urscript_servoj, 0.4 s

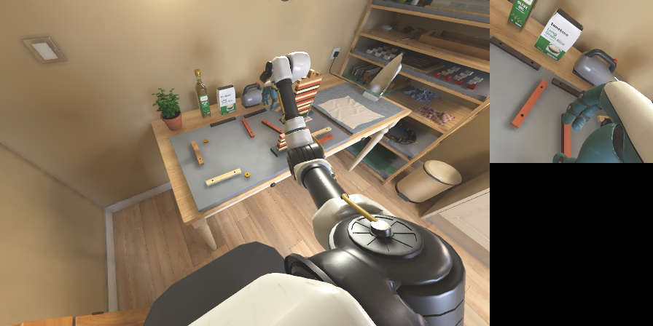R joints 52 30 76 25 -90 -2, 611 -462 262, 0 0 -100, 99 -12 0, 35, tips 15 22 124, 24 71 125, 7 72 125, -10 40 66, -22 40 59. Torso joints 340. Base. Head -29 49. Camera 82 -42 666, 55 -31 -78, -48 -88 2
servoj([0.9131, 0.5241, 1.3216, 0.4314, -1.5747, -0.0309])
rq_move(162)
set_thumb([0.015, 0.022, 0.124])
set_index([0.024, 0.071, 0.125])
set_middle([0.007, 0.072, 0.125])
set_ring([-0.010, 0.040, 0.066])
set_little([-0.022, 0.040, 0.059])
set_torso([0.340])
set_base([0.000, 0.000, 0.0000])
set_head([-0.4980, 0.8496])

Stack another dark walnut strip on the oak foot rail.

servoj([0.7502, 0.3240, 1.2598, 0.1656, -1.3386, 0.1429])
rq_move(163)
set_little([-0.021, 0.040, 0.059])
set_base([0.000, 0.000, -0.0004])
